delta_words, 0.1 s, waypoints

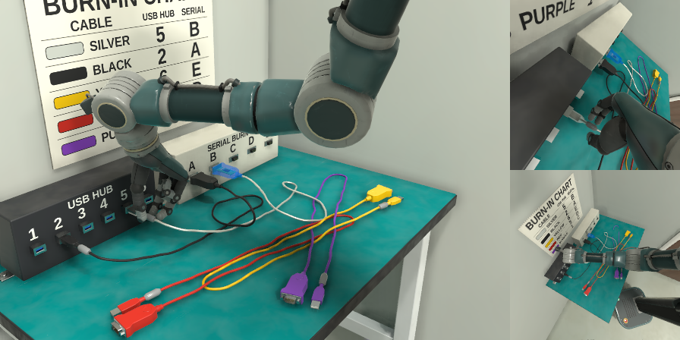R -185 427 799, -20 96 -18, 60 27 75, 19, tips 12 29 124, 25 63 125, 6 64 125, -10 42 57, -22 41 51. Base. Camera 486, 0 40 92, 100 0 0

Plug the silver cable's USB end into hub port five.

R right 4 up 10 near 3 tipaway 0 open 9t501497501i500506500m501505500r500499505l501499504 B500500500
